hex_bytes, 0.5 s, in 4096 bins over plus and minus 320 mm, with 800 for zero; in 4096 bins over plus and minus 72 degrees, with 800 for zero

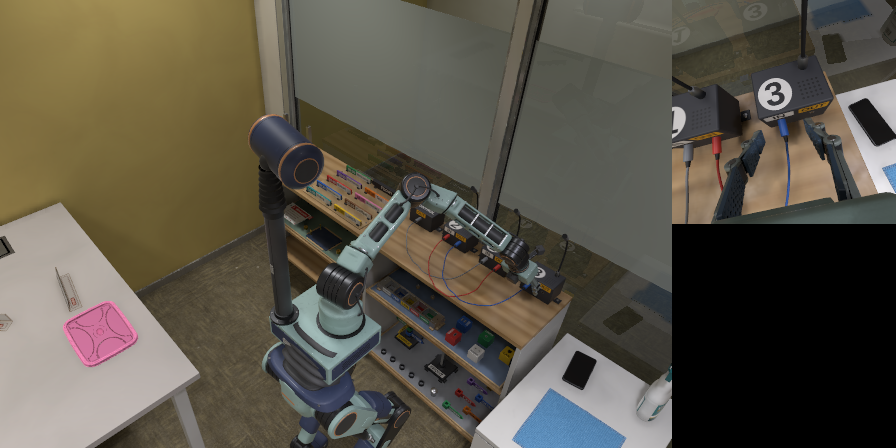R 634 1289 1244, 40 85 34, 66 -1 -75, 69. Base. Camera 1351, -1 63 77, 100 1 0

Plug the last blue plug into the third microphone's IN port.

7E480171F8008008007F2800800800
